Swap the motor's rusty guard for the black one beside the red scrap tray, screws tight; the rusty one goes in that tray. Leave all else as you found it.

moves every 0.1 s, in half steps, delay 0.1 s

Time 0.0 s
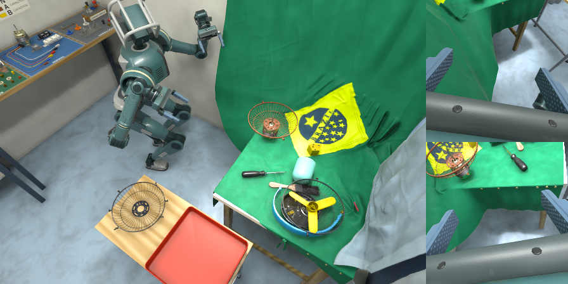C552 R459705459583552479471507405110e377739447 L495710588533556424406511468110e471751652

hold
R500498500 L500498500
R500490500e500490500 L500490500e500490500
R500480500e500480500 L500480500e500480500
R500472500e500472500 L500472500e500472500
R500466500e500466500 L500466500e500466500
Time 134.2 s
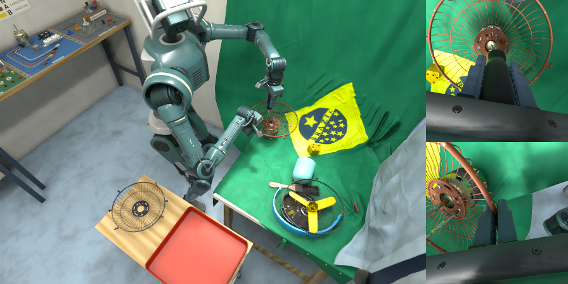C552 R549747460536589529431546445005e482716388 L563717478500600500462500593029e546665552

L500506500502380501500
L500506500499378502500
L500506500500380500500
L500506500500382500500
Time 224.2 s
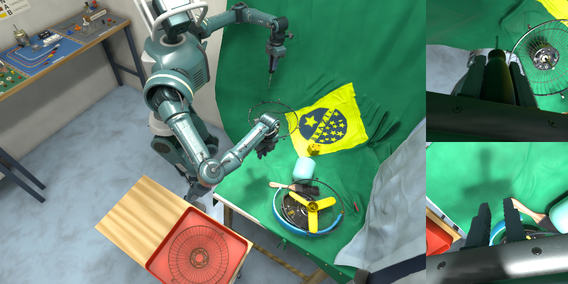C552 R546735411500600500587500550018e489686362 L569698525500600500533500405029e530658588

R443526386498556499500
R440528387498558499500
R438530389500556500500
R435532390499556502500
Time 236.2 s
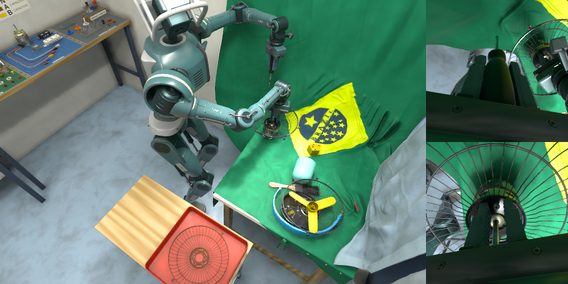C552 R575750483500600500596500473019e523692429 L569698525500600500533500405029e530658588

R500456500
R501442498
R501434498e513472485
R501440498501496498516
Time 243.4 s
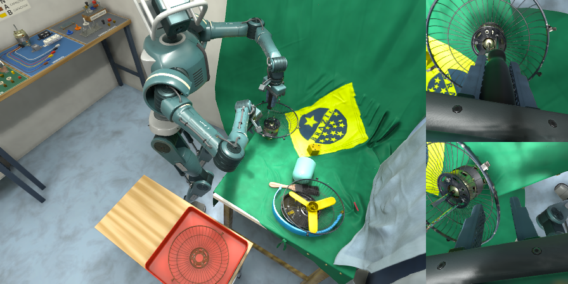C552 R544735455533591527430542442035e507670370 L563716478500600500463500593029e546660551

L499508502498618499500
L500508500498618499500
L500506500501614498500
L500506500501602498500
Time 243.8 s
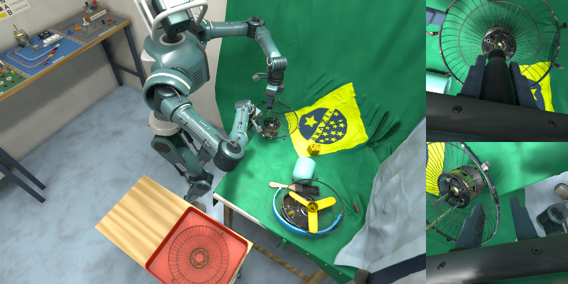C552 R544735455533591527430542442035e508670370 L563716478500600500549500587029e546660552

L500506500500562500500
hold
hold
L500506500500500500500
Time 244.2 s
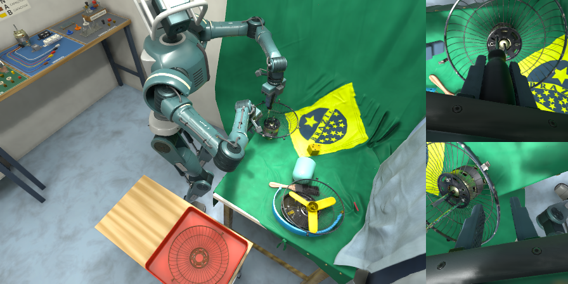C552 R544735455533591527430542442035e507670370 L563716478500600500578500563029e546659551

L500504500500494500500
L500498500500464500500
L500492500500428500500
L500490500500402500500
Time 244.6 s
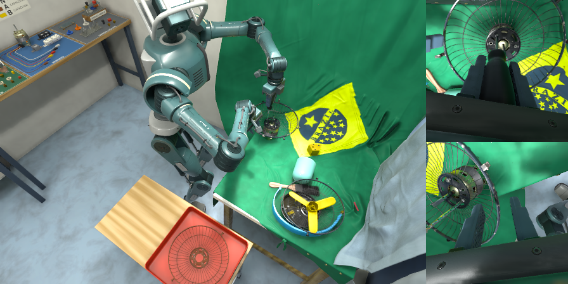C552 R544735455532591527430542442035e507670370 L563716478500600500564500577029e547659551

L500494500500388500500
L500498500499384502500
L500500500499382502500
L500500500500382500500e501498498
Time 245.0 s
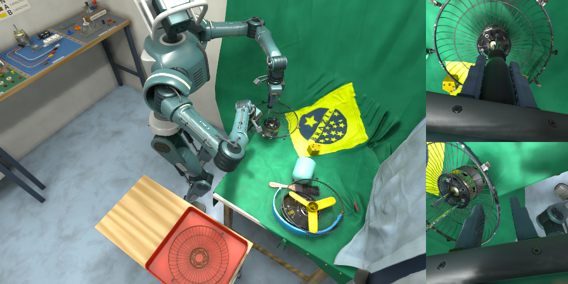C552 R544735455533591527430542442035e507670370 L563715478500600500486500599029e546659551

L500500500502382501500
L500498500502382501500
L500498500500382500500
L500500500500382500500
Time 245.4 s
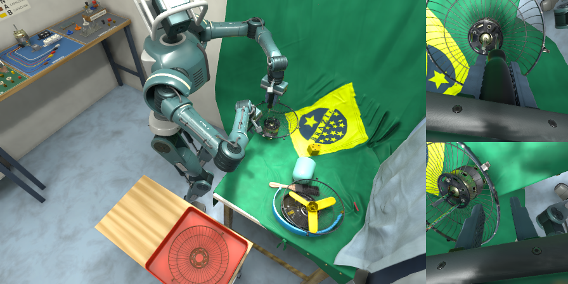C552 R544735455532591527430542442035e507670370 L563715478500600501414500551029e546660551

L500500500500382500500
L500500500500382500500
L500500500500382500500
L500500500499382502500
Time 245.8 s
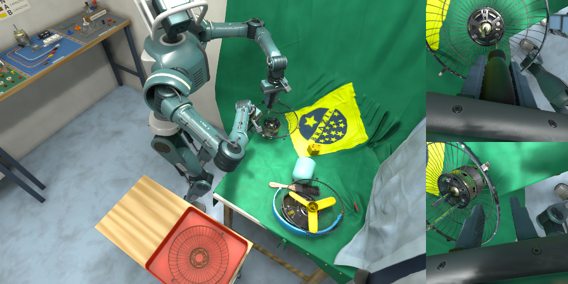C552 R544735455533591527430542442035e507670370 L563715478500600500407500464029e546661551

L500500500499382502500e501500498
L499500502502382501500
L500498500502382501500
L500498500500382500500
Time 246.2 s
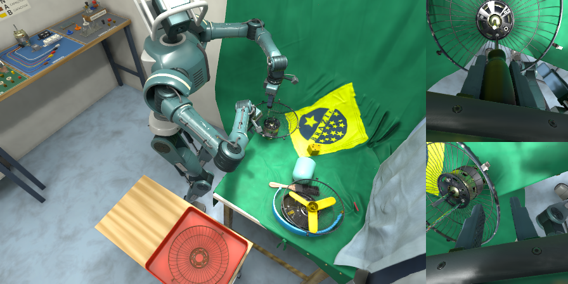C552 R544735455532591527430542442035e508670370 L563715478500600500469500405029e546661552

L500500500500380500500
L500500500502380501500
L500500500501382503500
L500502500500388500500
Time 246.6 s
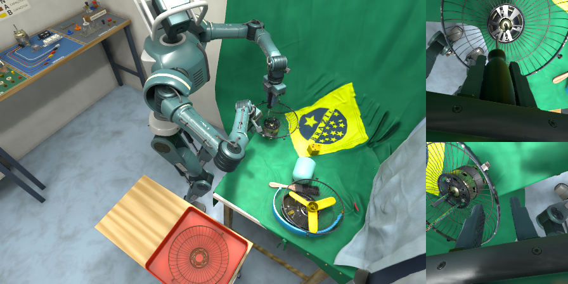C552 R544735455533591527430542442035e508670370 L563715478500600500556500417029e546663551

L500506500500408500500
L500508500500484500500
L500510500500562500500
L500508500500604500500
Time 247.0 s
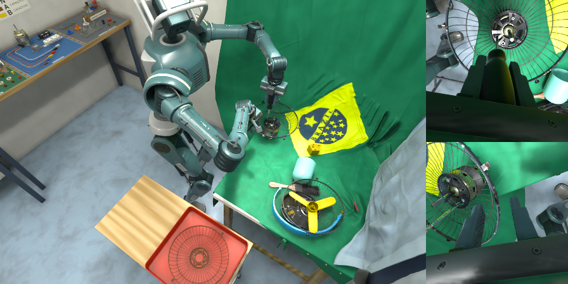C552 R544735455533591527430542442035e508670370 L563716478500600500581500442029e546665551

L500506500500616500500
L500506500500618500500
L500506500500618500500
L499506502500620500500
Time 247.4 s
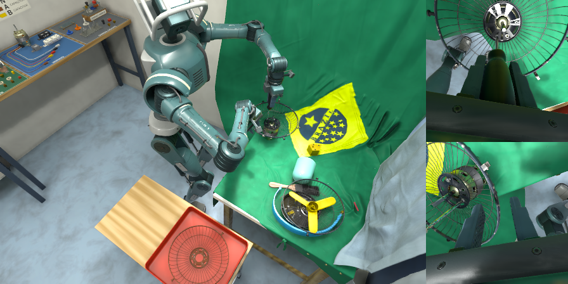C552 R544735455533591527430542442035e508670370 L563716478500600500509500400029e546663551

L499506502498620499500
L499506502500620500500
L500506500500618500500
L500506500500620500500e501488503
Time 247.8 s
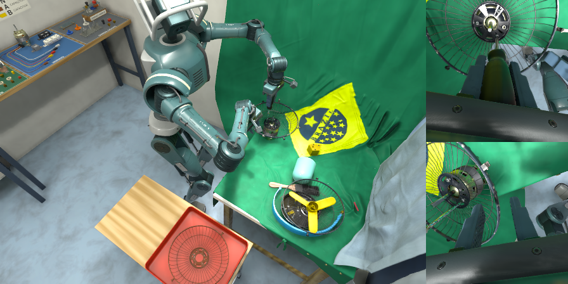C552 R544735455533591527430542442035e508670370 L563716478500600500428500431029e546662551

L499506502500620500500
L499506502500620500500
L499506502500620500500
L500506500500620500500
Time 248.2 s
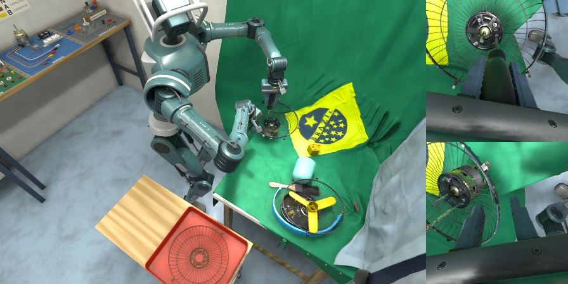C552 R544734455533591527430542442035e508670370 L563716478500600500401500514029e546660551

L500506500501618498500
L499506502501620498500
L499506502500620500500
L500506500500618500500
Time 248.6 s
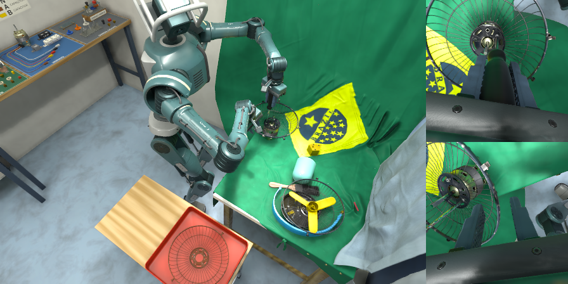C552 R544735455533591527430542442035e508670370 L563716478500600500449500586029e547660551

L500506500500620500500
L500506500500620500500
L499506502500618500500e500494500
L499504502498606499500
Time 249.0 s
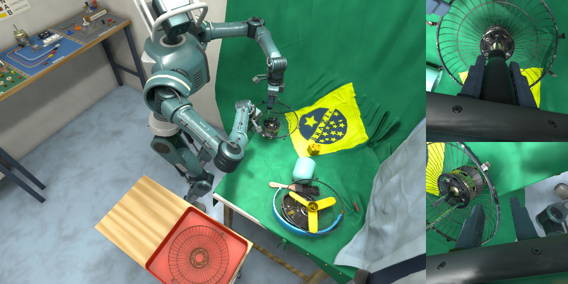C552 R544735455533591527430542442035e508670370 L563717478500600500535500594029e547659551

L500504500500588500500
L500502500500552500500
L500502500500518500500
hold
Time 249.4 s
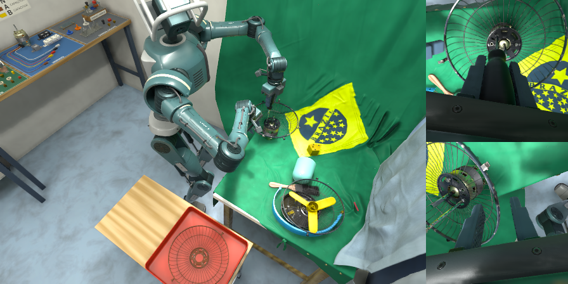C552 R544735455532591527430542442035e508670370 L563717478500600500577500563029e547658551

hold
L500496500500464500500
L500490500500424500500
L500490500500400500500
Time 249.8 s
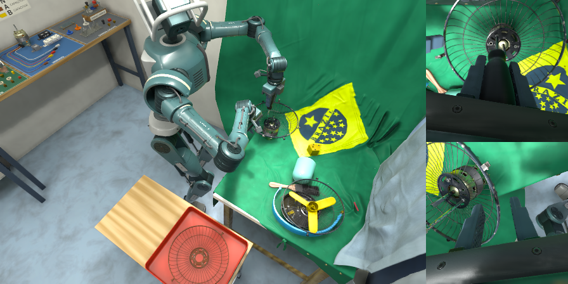C552 R544735455532591527430542442035e508670370 L563716478500600500564500577029e547658551

L500496500500390500500
L500500500499384502500
L500500500499382502500
L500500500502382501500
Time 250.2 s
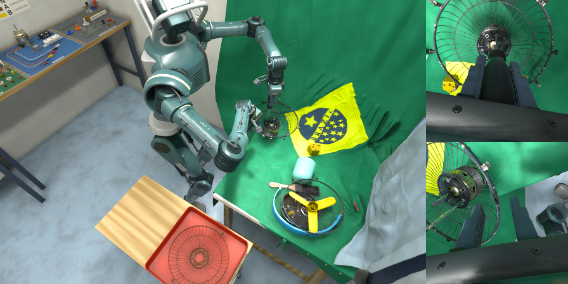C552 R544735455533591527430542442035e508670370 L563715478500600500486500599029e547659552

L500500500502380501500
L500500500500382500500e501496498
L500500500500382500500
L500498500500382500500
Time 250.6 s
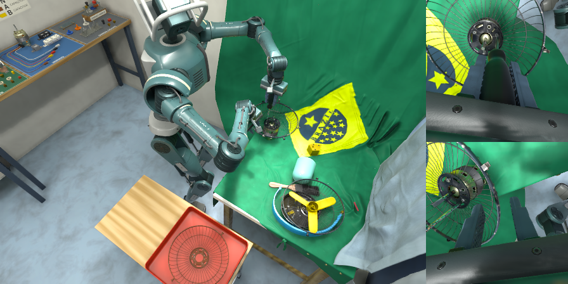C552 R544735455533591527430542442035e508670370 L563715478500600500414500551029e547659551

L500500500500382500500
L500500500500382500500
L500500500499382502500
L500498500499382502500
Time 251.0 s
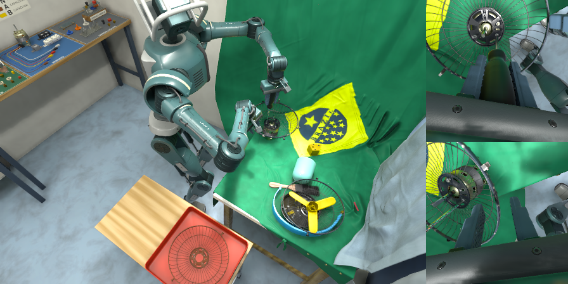C552 R544735455533591527430542442035e508670370 L563715478500600500406500465029e546659551

L500498500502380501500
L500500500502382501500
L500500500500382500500
L500500500500382500500
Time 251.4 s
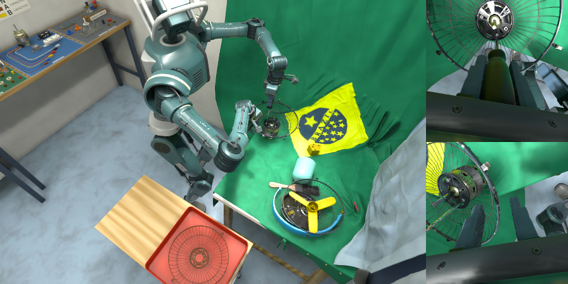C552 R544735455532591527430542442035e508670370 L563715478500600500469500405029e546661551

L500500500502382501500
L500500500501382503500
L500500500500382500500
L500502500500386500500e500500500
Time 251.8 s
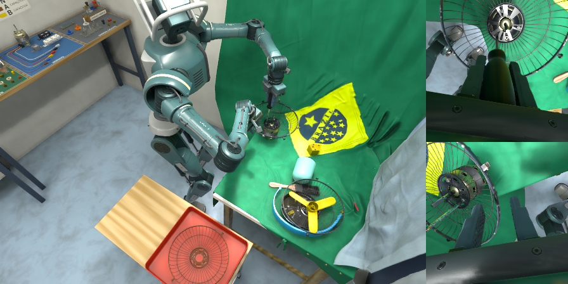C552 R544735455532591527430542442035e508670370 L563715478500600500556500417029e546662551

L500504500500408500500
L500508500500484500500
L500510500500564500500
L500508500500604500500
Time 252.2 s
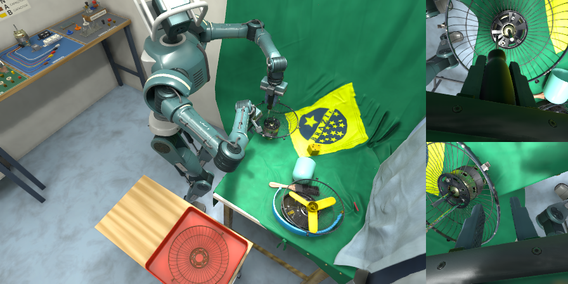C552 R544735455533591527430542442035e508670370 L563717478500600500581500442029e546662552

L500506500500616500500
L500506500500618500500
L500506500500618500500
L499506502500620500500
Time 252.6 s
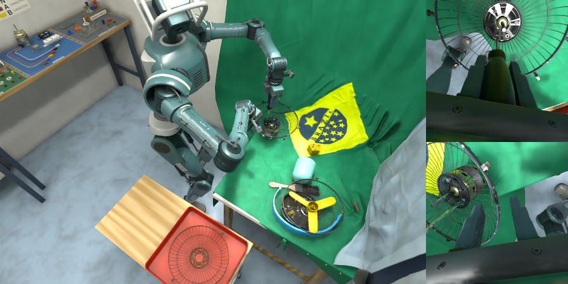C552 R544735455533591527430542442035e508670370 L563717478500600500509500400029e546662551

L499506502500620500500
L499506502500620500500
L500506500500620500500
L500506500500620500500
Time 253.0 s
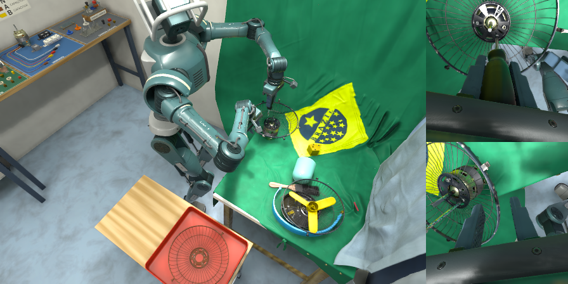C552 R544735455533591527430542442035e508670370 L563717478500600500428500431029e546661551

L499506502500620500500
L499506502500620500500e501494498
L499506502500620500500
L500506500500620500500
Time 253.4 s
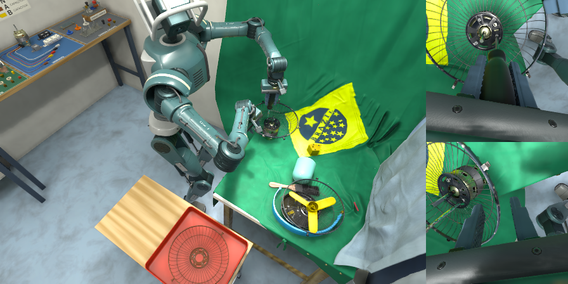C552 R544734455533591527430542442035e508670370 L563717478500600500401500513029e546660551

L500506500500620500500
L500506500500622500500
L499506502500620500500
L499506502500620500500
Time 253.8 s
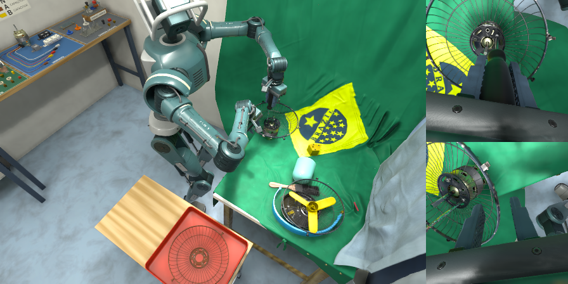C552 R544735455533591527430542442035e508670370 L563717478500600500449500586029e547659551

L499506502500620500500
L500506500500620500500
L500506500500618500500
L500504500498608499500
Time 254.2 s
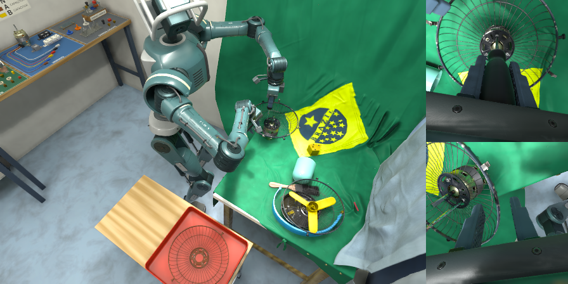C552 R544735455533591527430542442035e508670370 L563717478500600500535500594029e547659551

L499504502498590499500
L500504500500552500500
L500504500500520500500
hold
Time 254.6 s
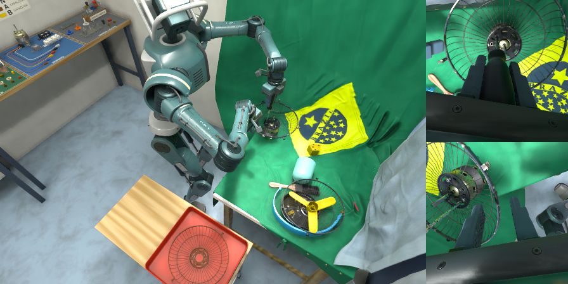C552 R544735455533591527430542442035e508670370 L563717478500600500577500564029e547658551

hold
L500496500500464500500e501494498
L500490500500424500500
L500492500500400500500
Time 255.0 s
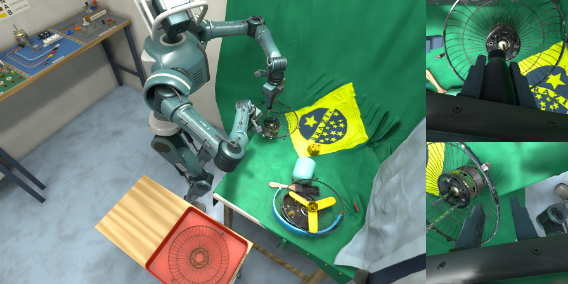C552 R544735455533591527430542442035e508670370 L563716478500600500564500576029e547658552

L500496500502388501500
L500498500502384501500
L500500500500384500500
L500500500500382500500e500500500
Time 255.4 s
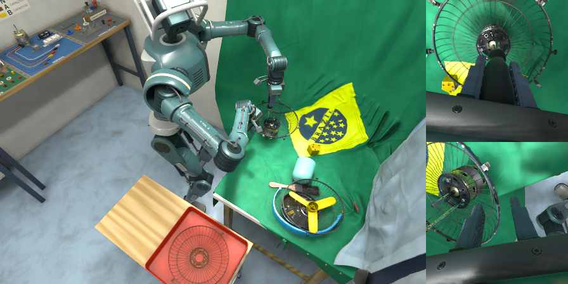C552 R544735455532591527430542442035e507670370 L563715478500600501486499599029e547658551

L500500500499382502500
L501500498500382500500
L500500500500382500500
L500500500500382500500
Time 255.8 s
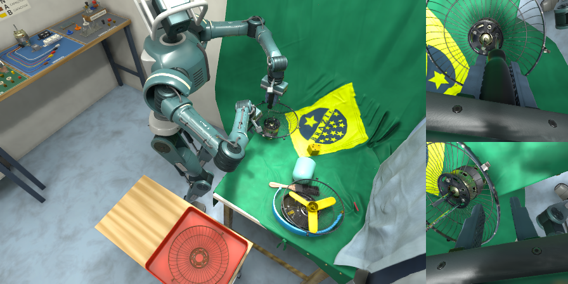C552 R544735455533591527430542442035e507670370 L563715478500600500414500551029e547658551

L500500500500380500500e501498498
L500498500500382500500
L500498500499382502500
L499500502501382503500
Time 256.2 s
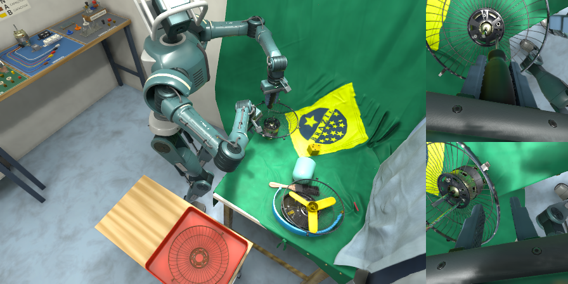C552 R544735455532591527430542442035e508670370 L563715478500600500407500464029e547658552

L500500500502382501500
L501500498500382500500
L498500499500382500500
L499498502502382501500
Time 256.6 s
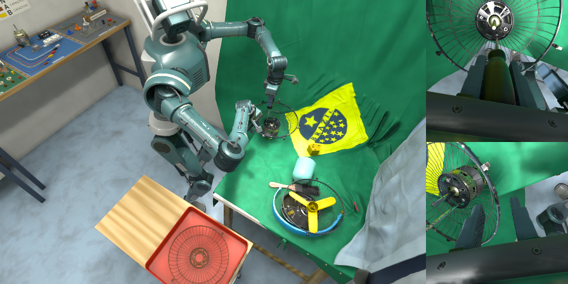C552 R544735455533591527430542442035e508670370 L563716478500600500470500405029e546660552

L500498500502382501500e501498498
L500500500500382500500
L500500500500382500500
L500502500499386502500
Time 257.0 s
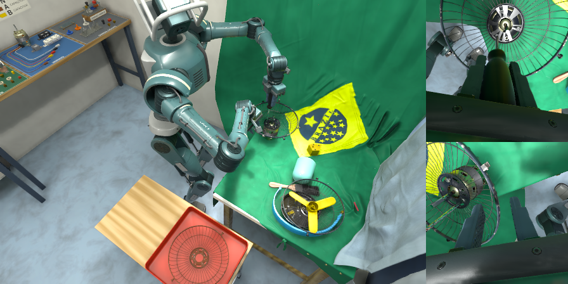C552 R544735455532591527430542442035e508670370 L563715478500600500555500417029e546660552

L500506500499406502500
L500508500500482500500
L500510500500564500500
L500508500500604500500
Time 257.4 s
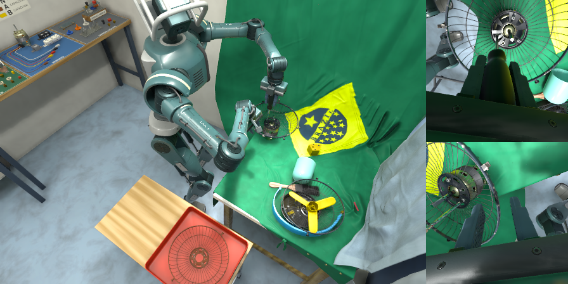C552 R544735455533591527430542442035e508670370 L563717478500600500582500442029e546661552

L500506500500616500500
L500506500500620500500e501494498
L500506500500620500500
L497506501498618499500
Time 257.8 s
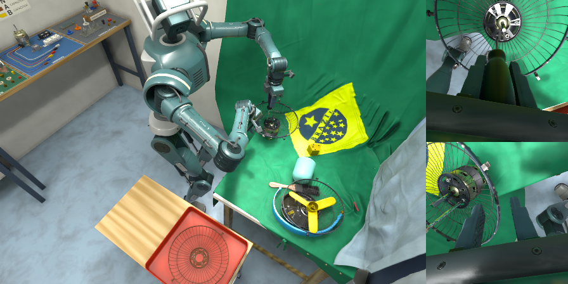C552 R544734455533591527430542442035e507670370 L563717478500600500509500400029e546660551

L497506501498620499500
L500506500500620500500
L500506500500620500500
L500506500500620500500
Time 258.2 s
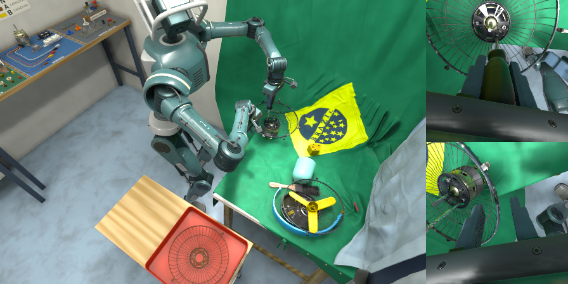C552 R544735455533591527430542442035e507670370 L563717478500600500428500431029e546660551

L499506502500620500500
L499506502500620500500
L499506502500620500500
L500506500500618500500
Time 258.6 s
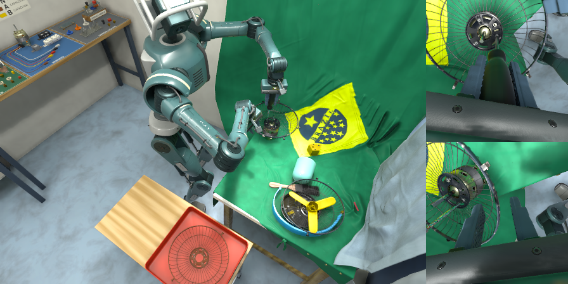C552 R544735455533591527430542442035e507670370 L563717478500600500401500514029e546659551

L500506500500618500500e501494498
L499506502500620500500
L499506502500620500500
L499506502500620500500
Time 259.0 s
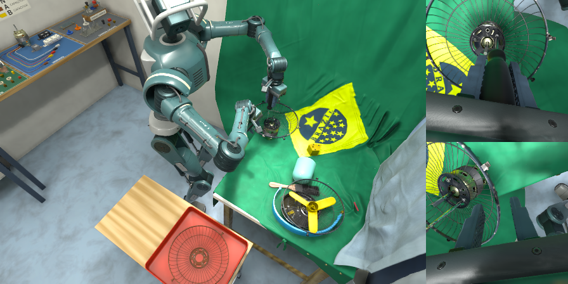C552 R544735455533591527430542442035e507670370 L563717478500600500449500586029e547658551

L500506500500620500500
L500506500500620500500
L500506500500618500500
L499504502498606499500
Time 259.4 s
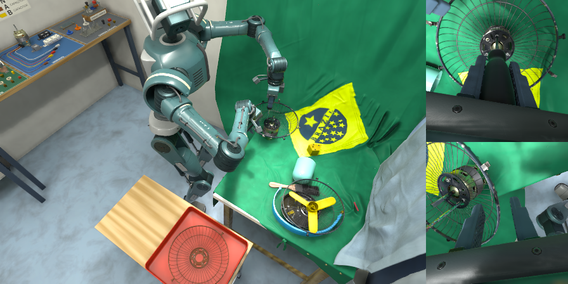C552 R544735455533591527430542442035e507670370 L563717478500600500535500594029e547658551

L499504502498588499500
L500504500500554500500
hold
L500504500500504500500
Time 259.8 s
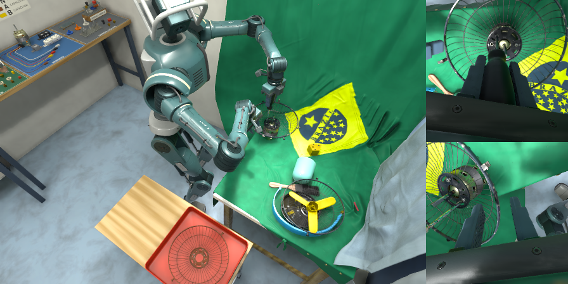C552 R544735455533591527430542442035e508670370 L563717478500600500577500563029e547658551

hold
L500502500500494500500
L500496500500464500500
L500492500500428500500
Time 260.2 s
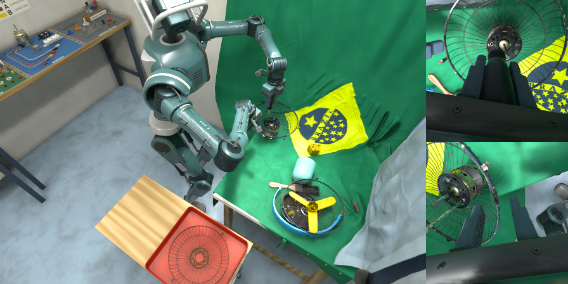C552 R544735455533591527430542442035e507670370 L563717478500600500574500567029e547658551

L500490500500402500500e502488501
Re503496499 L500496500500388500500e499492497
L500498500501384503500
L500498500499382502500
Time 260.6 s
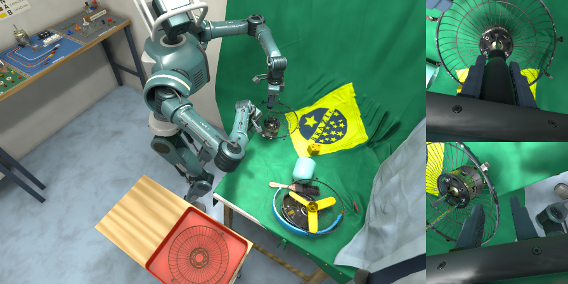C552 R544734455533591527430542442035e508670370 L563715478500600500508500600029e547656552

L500502500500382500500
L500500500500382500500
L498500499500380500500
L500500500502382501500
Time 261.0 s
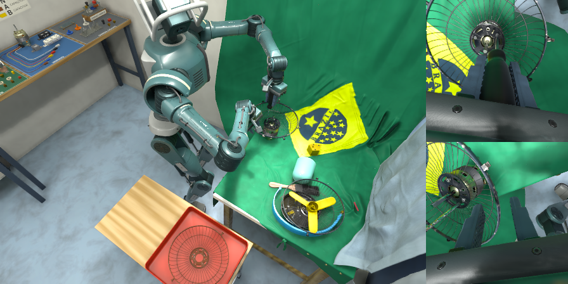C552 R544735455533591527430542442035e508669370 L563715478500600500427500569029e547657552

L500500500501382503500
L500500500499382502500
L500498500500380500500
L500498500500380500500
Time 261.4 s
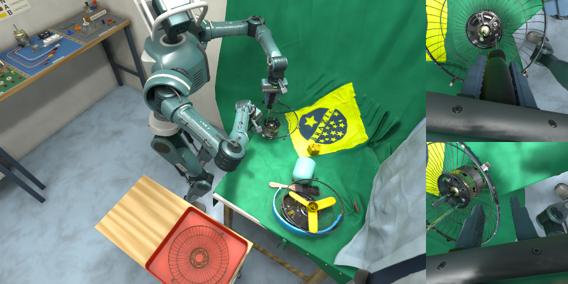C552 R544735455532591527430542442035e508669370 L563716478500600500401500486029e547658552

L500500500502382501500e501496498
L500500500502382501500
L500498500500382500500
L500500500500382500500
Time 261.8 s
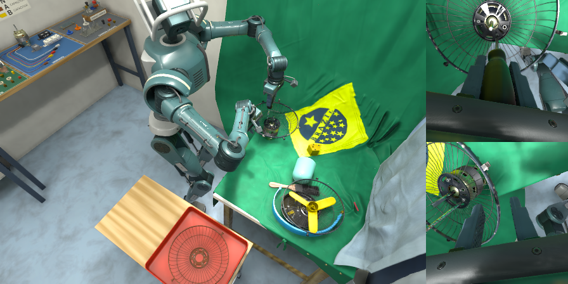C552 R544735455533591527430542442035e508669370 L563716478500600500449500414029e547658551

L500500500502382501500
L500500500502382501500
L500500500500382500500
L500500500500382500500
